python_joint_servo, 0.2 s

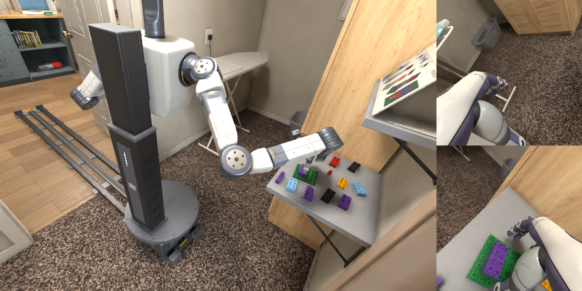R joints -48 41 71 96 85 -76 -43, 224 -660 56, 0 1 -100, 100 3 0, 87, tips 15 -5 124, 23 97 125, 6 97 125, -10 41 58, -22 40 53. L joints -31 33 22 134 59 -74 -31, 320 300 -11, 0 0 -100, -77 64 0, 96, tips 15 12 123, 21 -106 124, 4 -106 125, -13 -107 122, -28 -104 102. Torso joints 639. Camera -552 -631 610, 71 37 -60, 53 -85 10
right.servo_j([-0.833, 0.714, 1.231, 1.680, 1.488, -1.319, -0.750])
right.gripper.move(0.087)
right.move_thumb(0.015, -0.005, 0.124)
right.move_index(0.023, 0.097, 0.125)
right.move_middle(0.006, 0.097, 0.125)
right.move_ring(-0.010, 0.041, 0.058)
right.move_little(-0.022, 0.040, 0.053)
left.servo_j([-0.546, 0.574, 0.385, 2.345, 1.034, -1.296, -0.535])
left.gripper.move(0.096)
left.move_thumb(0.015, 0.012, 0.123)
left.move_index(0.021, -0.106, 0.124)
left.move_middle(0.004, -0.106, 0.125)
left.move_ring(-0.013, -0.107, 0.122)
left.move_little(-0.028, -0.104, 0.102)
torso.move(0.639)

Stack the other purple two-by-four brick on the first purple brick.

right.servo_j([-0.811, 0.762, 1.339, 1.582, 1.487, -1.420, -0.772])
right.move_thumb(0.015, -0.006, 0.124)
right.move_ring(-0.010, 0.041, 0.061)
right.move_little(-0.021, 0.039, 0.057)
left.servo_j([-0.545, 0.574, 0.384, 2.346, 1.033, -1.297, -0.532])
